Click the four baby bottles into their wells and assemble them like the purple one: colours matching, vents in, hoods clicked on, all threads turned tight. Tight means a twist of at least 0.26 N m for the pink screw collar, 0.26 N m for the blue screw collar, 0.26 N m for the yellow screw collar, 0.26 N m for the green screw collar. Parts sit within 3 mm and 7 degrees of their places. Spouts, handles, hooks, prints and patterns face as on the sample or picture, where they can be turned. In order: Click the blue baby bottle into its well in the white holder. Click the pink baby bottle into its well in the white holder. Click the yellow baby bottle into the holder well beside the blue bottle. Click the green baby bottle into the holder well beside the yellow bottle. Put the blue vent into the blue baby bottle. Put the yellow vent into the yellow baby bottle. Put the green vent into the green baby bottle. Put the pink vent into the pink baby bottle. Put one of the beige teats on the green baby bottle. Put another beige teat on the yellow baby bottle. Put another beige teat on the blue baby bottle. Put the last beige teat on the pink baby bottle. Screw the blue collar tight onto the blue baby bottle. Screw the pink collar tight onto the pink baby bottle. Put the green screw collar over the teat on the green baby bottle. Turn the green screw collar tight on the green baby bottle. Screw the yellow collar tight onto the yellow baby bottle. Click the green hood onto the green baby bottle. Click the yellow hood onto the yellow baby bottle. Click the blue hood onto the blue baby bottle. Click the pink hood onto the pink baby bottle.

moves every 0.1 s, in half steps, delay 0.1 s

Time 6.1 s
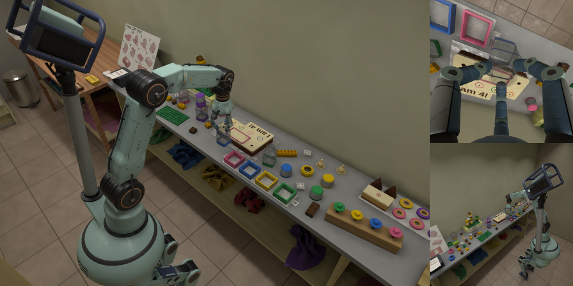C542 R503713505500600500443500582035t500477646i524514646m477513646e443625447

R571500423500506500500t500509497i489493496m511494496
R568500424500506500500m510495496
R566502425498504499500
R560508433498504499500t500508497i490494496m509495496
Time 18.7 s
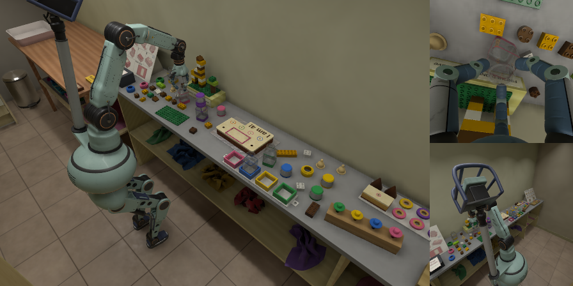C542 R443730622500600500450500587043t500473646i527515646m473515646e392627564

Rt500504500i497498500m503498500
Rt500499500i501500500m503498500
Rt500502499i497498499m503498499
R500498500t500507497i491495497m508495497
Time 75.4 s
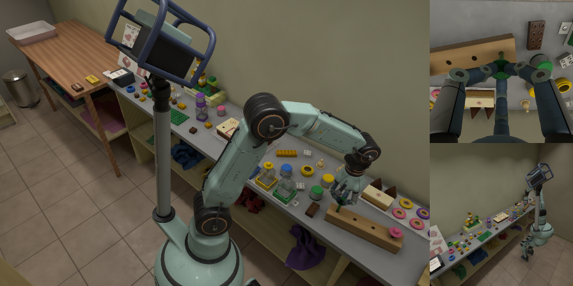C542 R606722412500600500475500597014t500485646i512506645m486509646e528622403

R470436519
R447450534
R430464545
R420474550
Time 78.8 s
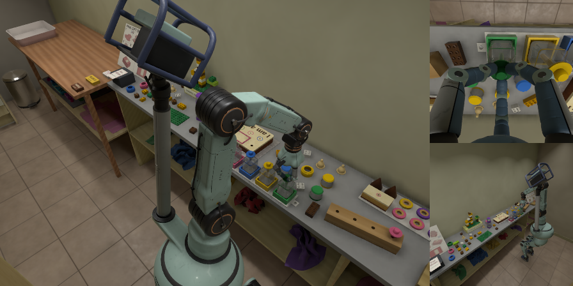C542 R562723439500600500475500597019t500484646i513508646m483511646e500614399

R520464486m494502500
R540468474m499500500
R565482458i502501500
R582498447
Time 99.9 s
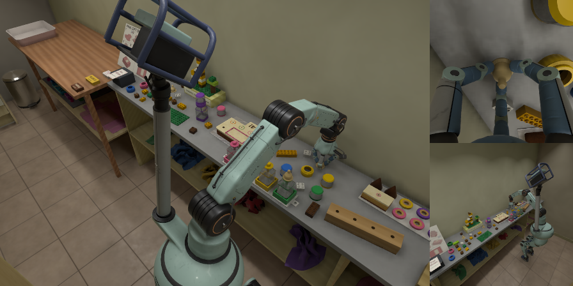C542 R611752482500600500400500499027t500479646i519511647m481511646e549650435

R482446493
R465432486
R441430476i499499499m501499499
R422438471
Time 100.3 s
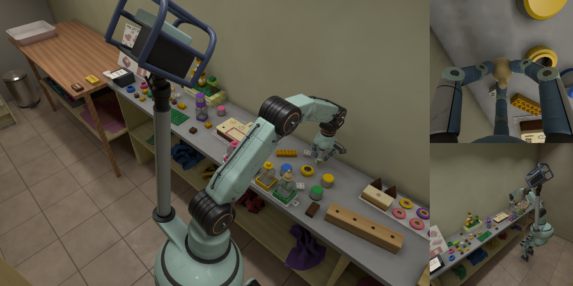C542 R607741481500600500400500499028t500479646i520511647m481511647e544643432

R414448466
R409458465
R406462465
R406462465
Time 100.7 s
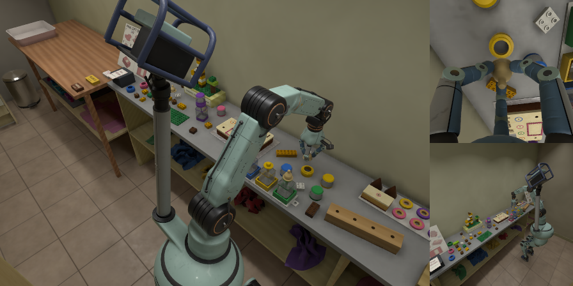C542 R589729474501600501400501499028t500479646i519511646m481511646e529628423

R405462464
R406462462
R408462463
R406462465
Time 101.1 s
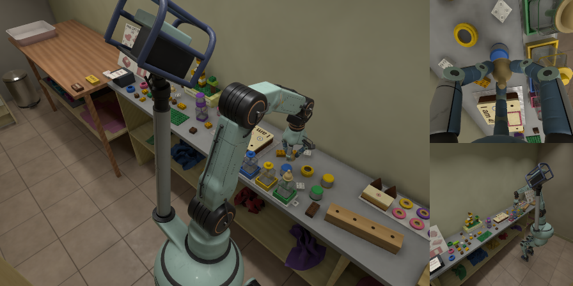C542 R568721466501600501400501499028t500479646i520511646m481511646e513618411

R414470466
R425482470
R450500481
R471514491
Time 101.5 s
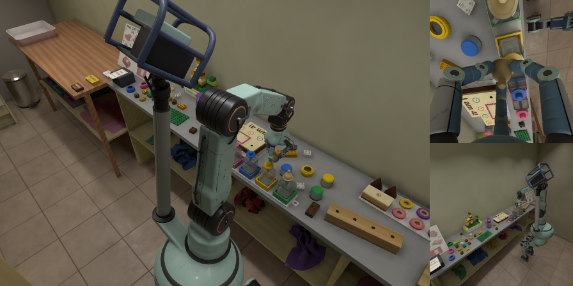C542 R550715459501600501400501499028t500479646i520511646m480511646e500614398

R490514497
hold
R500500500
hold
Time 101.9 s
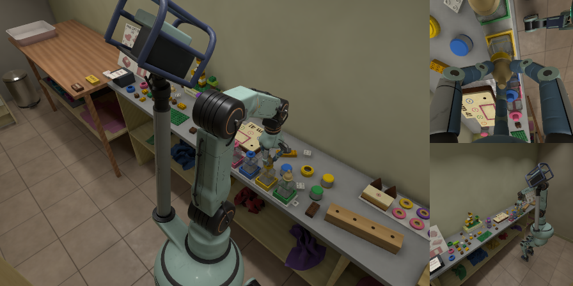C542 R546717457500600500400500499028t500479646i520511646m480511646e499613396

R500502500
R502512501
R503520503
R503522503
R502520501
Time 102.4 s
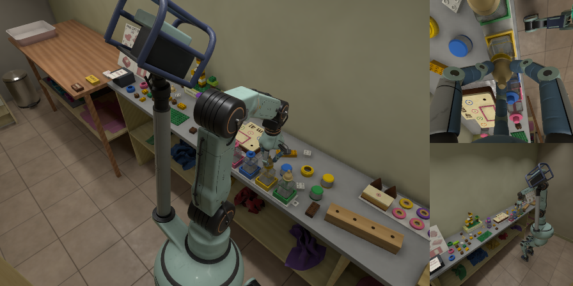C542 R546719457500600500400500499028t500479646i520511646m480511646e500614397

R500512500
Rm501500500
hold
hold
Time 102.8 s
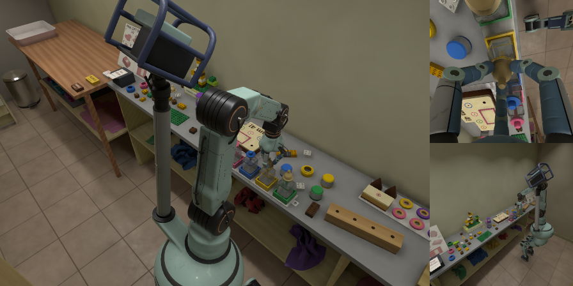C542 R547722458500600500400500499028t500479646i520511646m480511646e501614399

hold
Rt500499500i500499500m500499500
Rt500498500i502501500m498501500
Rt500496500i504503500m496502500
Rt500489500i509506500m491505500
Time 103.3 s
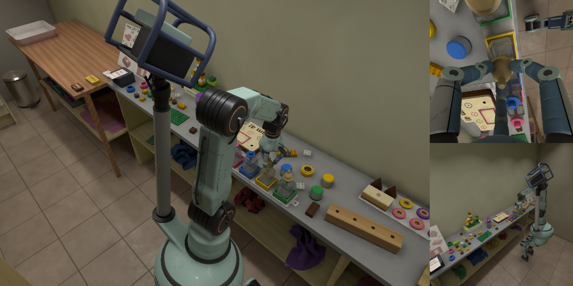C542 R547722458500600500400500499030t500478646i521511646m479511647e501614399

R500496500i507504500m493504500
R500484500i505503500
R500470500
R498454499m499501500
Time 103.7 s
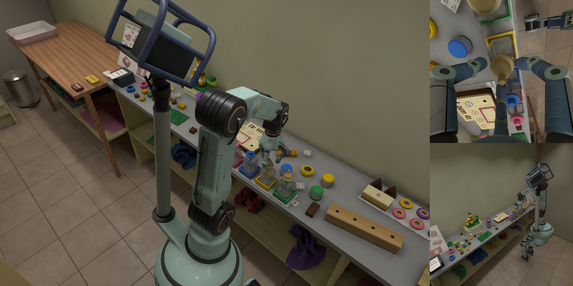C542 R547719458500600500400500499048t500468647i528516646m472516647e500614398

R499442502
R500448500
R500462500
R500482500
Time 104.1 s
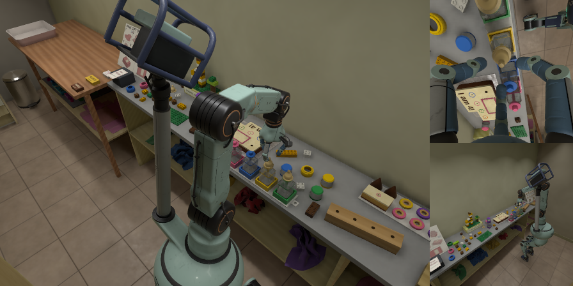C542 R546708458500600500400500499050t500467647i529516646m471516647e497613394

hold
R500500500
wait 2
B500501500
B500503500
B500505500
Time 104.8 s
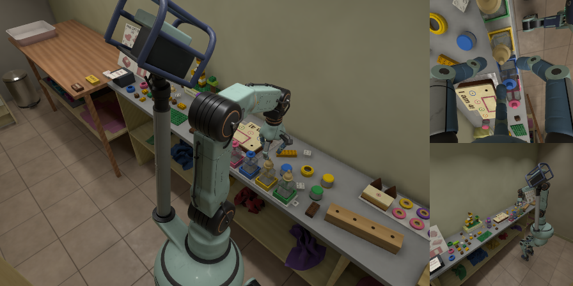C542 R546707458500600500400500499050t500467647i529516646m471516647e497613393

B499508500
B499510500
B499512500
B500513500
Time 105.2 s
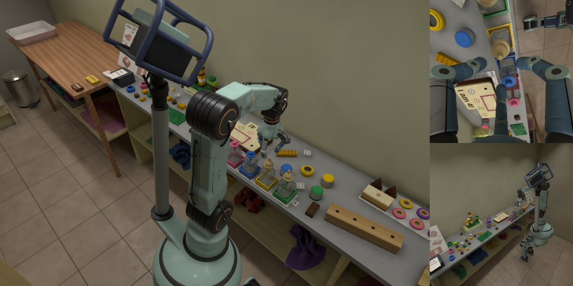C542 R544707460500600500400500499050t500467647i529516646m471516647e494613396

B500516500
B499518500
B498519500
B499521500
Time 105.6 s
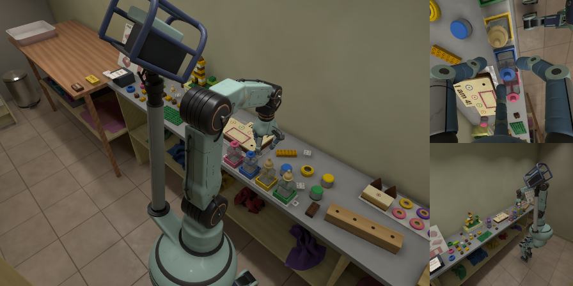C542 R540707465500600500400500499050t500467647i529516646m471516647e490613400

B499523500
B499525500
B498527500
B498528500
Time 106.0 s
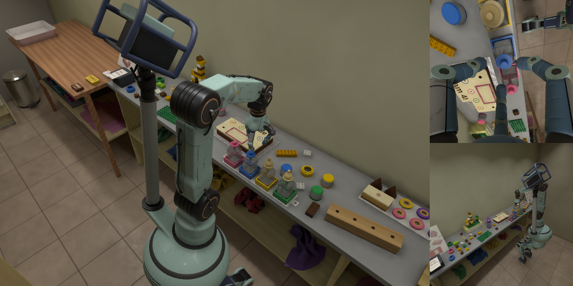C542 R533707472500600500400500499050t500467647i529516646m471516647e483613408

B498529499
B499531499
B499532500
B498534500
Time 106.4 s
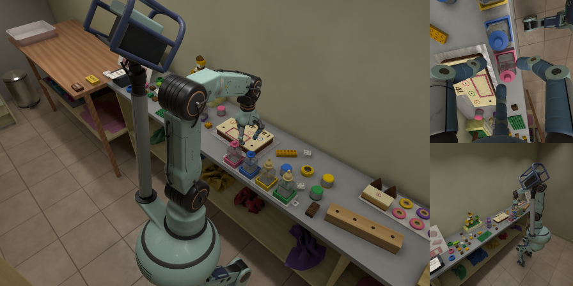C542 R524707481500600500400500499050t500467647i529516646m471516647e474613417

B498535500
B498536500
B498537500
B498537500
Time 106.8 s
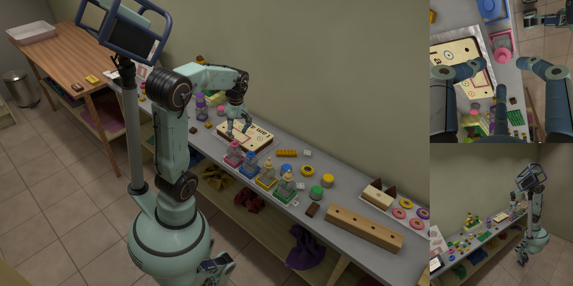C542 R513707492500600500400500499050t500467647i529516646m471516647e463613428

B498537500
B498539500
B497540500
B497540500
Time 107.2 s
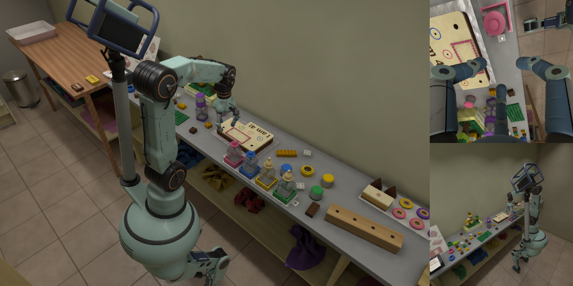C542 R501707504500600500400500499050t500467647i529516646m471516647e451613440

B498540500
B498539499
B498540499
B498541500
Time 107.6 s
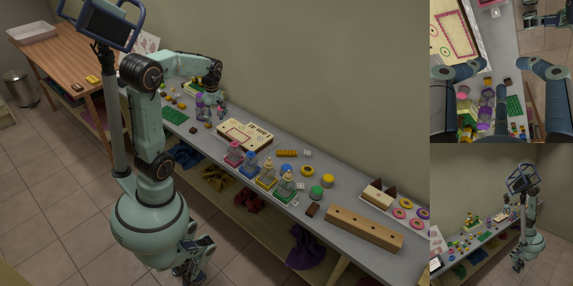C542 R489707517500600500400500499050t500467647i529516646m471516647e439613452

B498540500
B498540500
B498539500
B498538500
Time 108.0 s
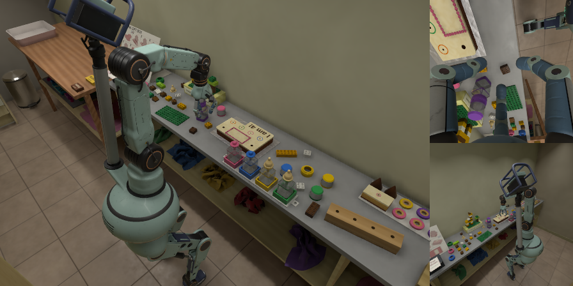C542 R477707530500600500400500499050t500467647i529516646m471516647e427613465

B498538500
B498537500
B498536500
B498535500
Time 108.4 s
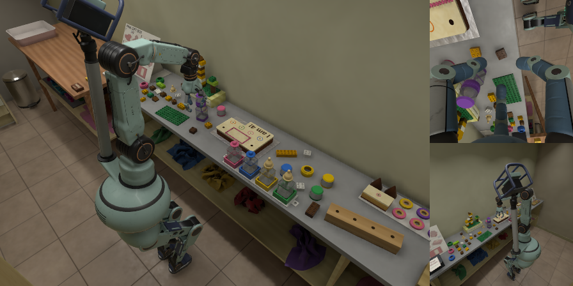C542 R465707542500600500400500499050t500467647i529516646m471516647e415613478

B498534500
B498532499
B498532499
B498531500
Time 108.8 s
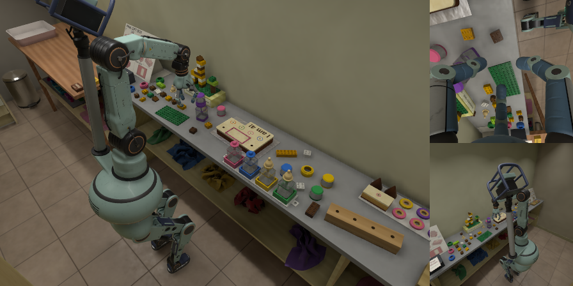C542 R456707551500600500400500499050t500467647i529516646m471516647e405613488

B498529500
B499527500
B499526500
B499524500
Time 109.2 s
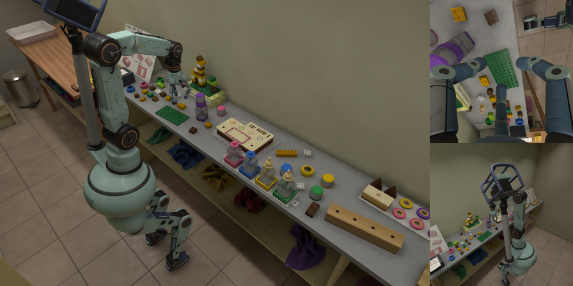C542 R446707561500600500400500499050t500467647i529516646m471516647e396613498

B498523500
B498520500
B499519500
B500516500
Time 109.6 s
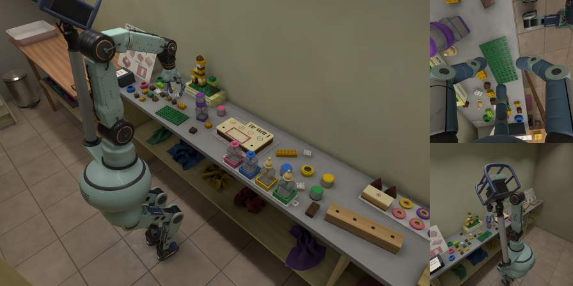C542 R438707569500600500400500499050t500467647i529516646m471516647e388613505

B499514500
B499513500
B499511500
B500508500
